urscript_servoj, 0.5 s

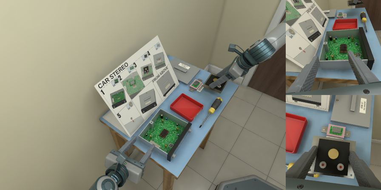R joints 69 65 -88 137 -138 77 79, 523 -310 102, 48 -1 -88, -4 -100 -1, 79. L joints 34 37 -28 87 102 -73 115, 639 167 103, 10 -88 -47, -99 -11 0, 70. Torso joints 712. Base. Camera 406 423 815, 40 -50 -77, -82 -56 -7
servoj([1.1977, 1.1407, -1.5404, 2.3909, -2.4033, 1.3510, 1.3820]) # right
rq_move(97) # right
servoj([0.5923, 0.6527, -0.4862, 1.5174, 1.7745, -1.2824, 1.9989]) # left
rq_move(115) # left
set_torso([0.712])
set_base([0.000, 0.000, 0.0000])

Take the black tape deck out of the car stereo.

servoj([1.0707, 1.2924, -1.5804, 2.3173, -2.5200, 1.1265, 1.3001]) # right
rq_move(117) # right
servoj([0.5939, 0.6517, -0.4873, 1.5144, 1.7734, -1.2831, 1.9981]) # left
